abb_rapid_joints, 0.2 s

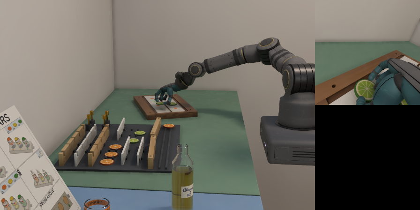R joints 79 74 64 76 -56 22 36, 578 -321 888, 38 41 -83, 73 -68 -1, 23, tips 13 15 91, 14 64 91, 5 36 57. Torso joints 551. Base. Camera 345 1515 1370, 13 -96 -25, -99 -13 -1
MoveAbsJ [79.1,73.6,63.6,75.9,-56.2,22.0,35.7], vmax, fine, tool0;
g_MoveTo 22.8;
Set_thumb [13.5,14.6,90.8];
Set_index [14.0,63.6,91.3];
Set_middle [5.2,36.4,56.7];
Set_torso [550.6];
Set_base [0.0,0.0,0.0];

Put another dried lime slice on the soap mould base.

MoveAbsJ [79.1,73.9,63.4,75.9,-56.4,21.6,35.7], vmax, fine, tool0;
g_MoveTo 18.9;
Set_thumb [13.5,16.8,90.4];
Set_index [14.4,60.8,90.4];
Set_middle [6.0,36.8,56.4];
Set_base [0.0,0.1,0.0];
